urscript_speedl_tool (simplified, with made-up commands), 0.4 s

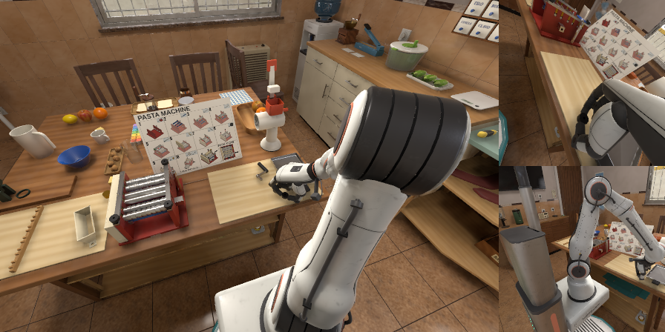R 147 696 496, 0 100 1, -84 0 55, 8, tips 25 45 154, 25 87 157, 9 62 91, -14 59 81, -31 58 73. Base. Head -18 46. Camera 725, 0 72 70, 100 0 0

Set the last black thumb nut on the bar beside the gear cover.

speedl(in_tool([0.011, 0.021, -0.190, 0.00, 0.00, -0.01]), a=5)
rq_move(255)
set_thumb([0.000, 0.000, 0.000])
set_index([0.000, 0.000, 0.000])
set_middle([0.000, 0.004, -0.003])
set_ring([-0.001, 0.003, -0.003])
set_little([0.000, 0.000, 0.000])
set_base([0.000, 0.000, 0.000])
set_head([0.00, 0.00])
